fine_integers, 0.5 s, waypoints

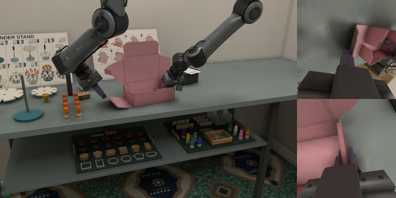R 335 -109 27, 53 -2 -85, -4 -100 0, 13. L 342 224 61, -2 -56 -83, -3 -83 56, 0. Base. Camera -798 576 522, 82 -42 -38, -45 -89 1
33544,-10945,2706,30065,-607,8711,1321,34203,22447,6068,25515,-447,-110,0,0,0,0

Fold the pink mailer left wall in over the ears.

33498,-10996,2326,30021,-564,8893,759,34090,21480,4678,25855,-538,-162,5677,18,5,0
